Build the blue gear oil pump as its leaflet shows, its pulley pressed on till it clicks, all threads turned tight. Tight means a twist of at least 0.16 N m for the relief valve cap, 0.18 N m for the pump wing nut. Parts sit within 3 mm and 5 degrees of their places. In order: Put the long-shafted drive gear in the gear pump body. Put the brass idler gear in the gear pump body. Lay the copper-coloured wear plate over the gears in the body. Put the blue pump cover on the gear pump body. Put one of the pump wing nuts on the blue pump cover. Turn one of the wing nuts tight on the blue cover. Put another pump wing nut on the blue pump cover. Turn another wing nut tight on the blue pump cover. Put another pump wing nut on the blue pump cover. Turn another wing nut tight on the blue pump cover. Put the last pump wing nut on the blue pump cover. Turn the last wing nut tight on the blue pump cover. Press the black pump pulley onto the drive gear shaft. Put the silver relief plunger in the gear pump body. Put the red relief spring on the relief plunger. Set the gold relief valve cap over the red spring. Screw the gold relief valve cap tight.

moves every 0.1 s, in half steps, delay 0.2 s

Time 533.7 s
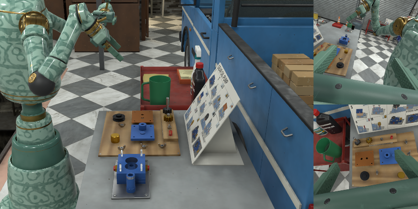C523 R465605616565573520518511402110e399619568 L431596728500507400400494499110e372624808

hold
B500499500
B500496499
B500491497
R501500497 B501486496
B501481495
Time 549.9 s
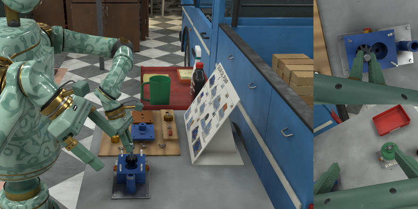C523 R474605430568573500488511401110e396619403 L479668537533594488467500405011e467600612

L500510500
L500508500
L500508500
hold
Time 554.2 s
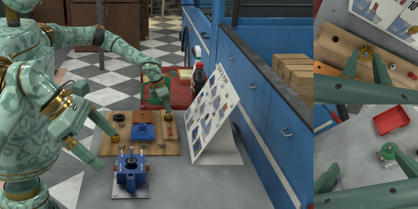C523 R474605430568573500488511401110e396619403 L514674632533594509527500404028e436597658

L500518500
hold
hold
L500498500501498498472
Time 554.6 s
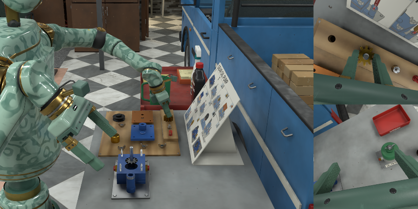C523 R474605430568573500488511401110e396619403 L514679632533594509527500404028e437600657

hold
L498500499500500500500
hold
hold
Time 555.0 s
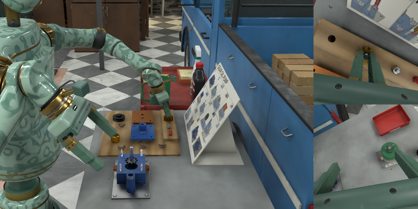C523 R474605430568573500488511401110e396619403 L514679632533594510528500404011e437600657

hold
L499480502
L499456502
L500424500500502500500e494462511
L497398495e491448514
L494382479500506500500
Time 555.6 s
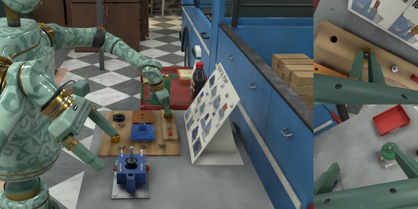C523 R474605430568573500488511401110e396619403 L514675632533594509528500404011e436598658

L484384457499508502500
L473414420500508500500
L463456387500508500500
L458484369500508500500
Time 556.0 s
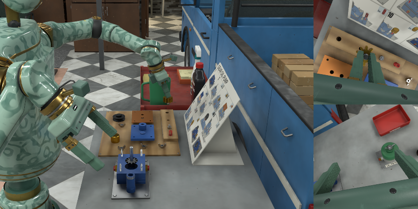C523 R474605430568573500488511401110e396619403 L512652627534594508524500403011e434588661

L458494364499508502500
L456498364499510502500
L456498364500510500500e568494434
L456500364500510500500e568494425
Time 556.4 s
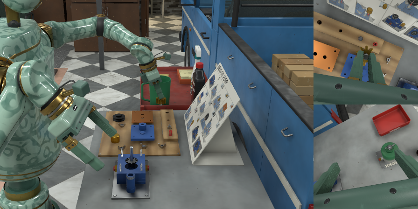C523 R474605430568573500488511401110e396619403 L504646602534594506518500402011e442585655

L455500366500508500500e568498415
L455498366498508499500e563500403
L453498365498510499500
L455498366498510499500
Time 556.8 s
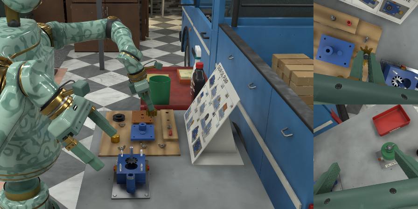C523 R474605430568573499488511401110e396619403 L495647573534594505512501401011e457585639

L456504368500508500500
L458520377500508500500
L462542391498510499500e519514390
L475564427498510499500e508522423
